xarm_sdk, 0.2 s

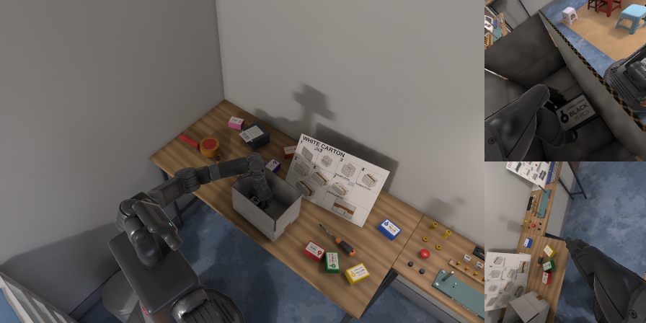R 335 -430 1134, 59 73 -36, 37 -64 -68, 29, tips 55 104 75, 27 143 97, 5 153 102, -18 145 97, -39 121 88. L 524 154 870, -20 23 -95, -9 96 25, 51, tips 15 -11 124, 21 -78 126, 4 -78 125, -12 -72 122, -28 -73 109. Base. Camera -23 -523 2273, 36 51 -78, 79 -61 -3
right.set_servo_cartesian([335.0, -429.8, 1134.0, -118.1, -40.0, -20.0])
right.set_gripper_position(259)
right.move_thumb(55.1, 103.8, 74.7)
right.move_index(27.0, 142.9, 97.1)
right.move_middle(4.6, 153.0, 102.2)
right.move_ring(-17.6, 145.2, 97.1)
right.move_little(-39.1, 120.7, 88.1)
left.set_servo_cartesian([524.2, 153.7, 869.8, 165.1, -10.1, -171.8])
left.set_gripper_position(455)
left.move_thumb(15.1, -11.4, 124.4)
left.move_index(20.9, -77.6, 125.7)
left.move_middle(3.9, -77.9, 125.3)
left.move_ring(-12.4, -72.0, 121.7)
left.move_little(-28.0, -72.9, 109.5)
base.move(0.0, 0.0, 0.0)

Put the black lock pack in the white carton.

right.set_servo_cartesian([335.2, -429.9, 1133.8, -118.0, -39.9, -20.0])
right.set_gripper_position(254)
right.move_thumb(55.2, 103.7, 74.7)
right.move_index(26.9, 142.9, 97.1)
right.move_little(-39.6, 123.0, 84.7)
left.set_servo_cartesian([522.0, 154.9, 840.7, 165.1, -10.1, -171.8])
left.set_gripper_position(322)
left.move_thumb(16.7, -29.4, 122.3)
left.move_index(20.9, -64.7, 123.6)
left.move_middle(4.0, -72.3, 124.0)
left.move_ring(-12.0, -72.2, 121.7)
left.move_little(-27.9, -72.8, 109.5)
